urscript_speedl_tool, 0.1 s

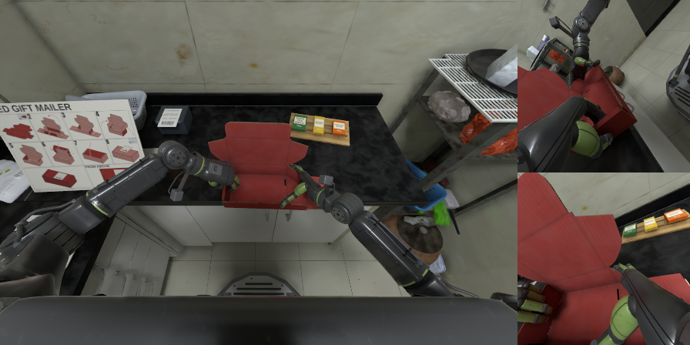R 76 569 343, -86 50 12, 20 12 97, 96, tips 15 -36 106, 21 130 107, 4 131 108, -12 131 104, -31 125 83. L -109 579 341, 4 98 17, -100 3 5, 8, tips 16 -36 123, 23 -59 124, 6 -59 124, -10 -43 58, -22 -41 52. Base. Head 0 55. Camera 1412, 0 82 57, 100 0 0

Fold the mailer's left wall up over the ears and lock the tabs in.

speedl(in_tool([0.000, 0.000, 0.000, 0.00, 0.00, 0.00]), a=5) # right
rq_move(0) # right
set_thumb([0.000, 0.000, 0.000]) # right
set_index([0.000, 0.000, 0.000]) # right
set_middle([0.000, 0.000, 0.000]) # right
set_ring([0.000, 0.000, 0.000]) # right
set_little([0.000, 0.000, 0.000]) # right
speedl(in_tool([0.000, 0.000, 0.000, 0.00, 0.00, 0.00]), a=5) # left
rq_move(255) # left
set_thumb([0.000, -0.020, -0.016]) # left
set_index([0.000, 0.000, 0.000]) # left
set_middle([0.005, 0.013, -0.011]) # left
set_ring([0.000, 0.000, 0.000]) # left
set_little([0.000, 0.000, 0.000]) # left
set_base([0.000, 0.000, 0.00])
set_head([0.00, 0.00])
